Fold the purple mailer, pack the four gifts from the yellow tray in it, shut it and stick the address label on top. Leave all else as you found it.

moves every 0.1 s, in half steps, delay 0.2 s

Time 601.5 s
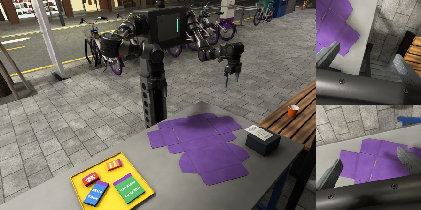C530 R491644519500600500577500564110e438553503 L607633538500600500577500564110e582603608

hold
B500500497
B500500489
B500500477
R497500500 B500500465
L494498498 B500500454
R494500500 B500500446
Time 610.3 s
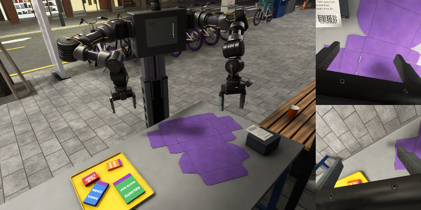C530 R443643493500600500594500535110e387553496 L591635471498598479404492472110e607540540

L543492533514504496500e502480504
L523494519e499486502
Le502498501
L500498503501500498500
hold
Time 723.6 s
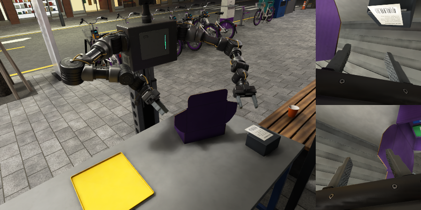C530 R499632455562556446542535584068e396575465 L612640476496544410600501496069e625592598

R489538457515552458500
R514530465515552458500e529614527
R536518473514548459500e569620524
R550508484510536469500e581604521
R546506492506520484500e570574517
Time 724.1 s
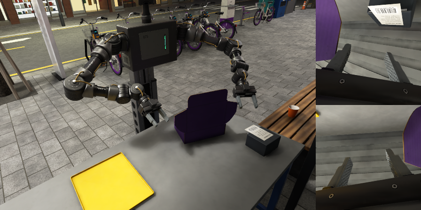C530 R500639447552545428580504560068e396600472 L611640476496544410600501496069e625592598

R532498496501508493500
hold
hold
R502500501500500500500
hold
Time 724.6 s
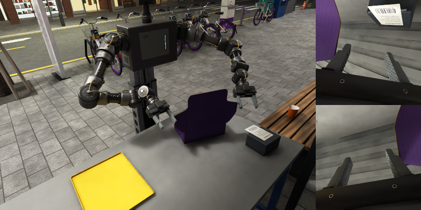C530 R505639446550544425583500555068e405609474 L611640476496544410600501496069e625592598

hold
R502498513 L492500509
R502496525 L483498520500502500500
R500496534494500498500 L482498527496502499500
R497498534488500495500e548576543 L487496531490500497500
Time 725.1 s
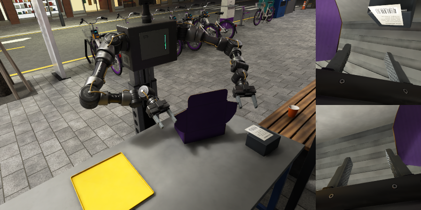C530 R505639449550544425583499556068e408611474 L610639478496544410600500496068e625592600

R498500540487500497500e533618585 L480500536488500498500
R499502551e523652634 L468500547
R502502559e534652662 L453502549497502500500
R511504564e550634670 L443502546
R522504561e564598651 L436504535
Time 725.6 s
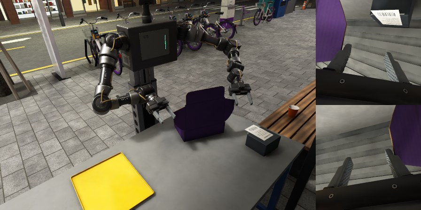C530 R505639459551539423583501556066e416637495 L607639487497539408600499497066e626594610

R533506551e570568627 L438506524
R535504532498492499500e525528566 L448506509500510500500
R531500513497478500500 L465504494500526497500
R524496499497464500500 L480502486500536497500
R518496494499458502500 L482502485501542496500e507474480
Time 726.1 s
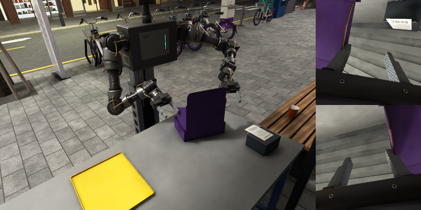C530 R512639469558537427578502563068e422649516 L595639492488538408599498486068e626595612

R515502494500458503500 L483502486501542498500
R515504497500458503500 L486502486501542498500
R517504501502458504500 L488502487501542498500
R520502501502456504500 L485500487501542498500
R518502500503456503500 L483500486500542497500
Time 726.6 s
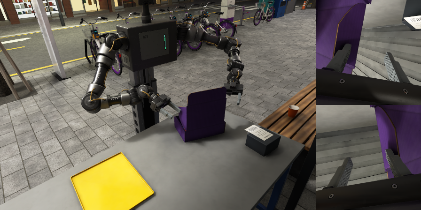C530 R516639468577538449553505585068e399621484 L591640489458539418588497453068e627591606

R520502498503454503500 L480498483500542497500
R520502498502456501500 L480498483501540496500
R523500498500456503500 L482498485503540497500
R524500499500458503500 L482500485501542498500
R523500498499458504500 L482500485501542498500
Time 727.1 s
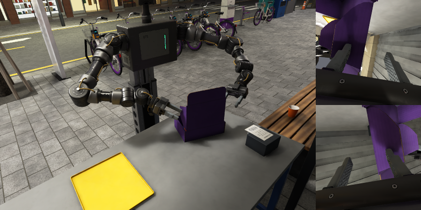C530 R521639467590540480519505598068e395605475 L587640486433540437567496426069e624587592

R524500499500458503500e529468475 L479500485500542497500
R524500499500458503500e535468474 L479500485500542497500
R523500501499458502500 L479500485500542497500
R520500501499458502500 L482500487500540497500
R516500503499466502500 L482498490500532497500
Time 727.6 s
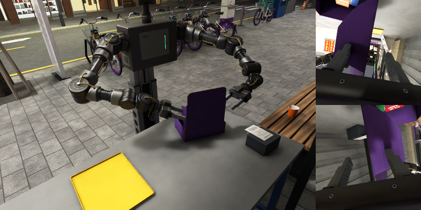C530 R526639467591541509488505599068e402597469 L583640483417541461540496409069e615581571

R515498504 L484498494500518497500
R512498510499494502482 L486500498501506498482
R511498515 L486500507
R514498514498502499470 L485500506500500500470
R518500507 L484500497
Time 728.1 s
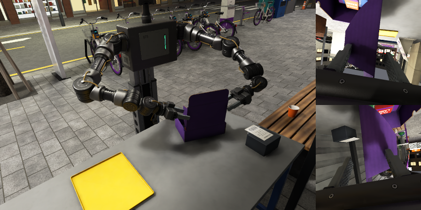C530 R529639469587543523472505596044e408595467 L579639483413542474526496404045e608580561

R523500501500502500487 L481502489500500500487
R524498497 L482502485
R522498495500500500489 L484502484500500500488
R516498493 L492500485
R512498492498502499492 L495500488500500500493
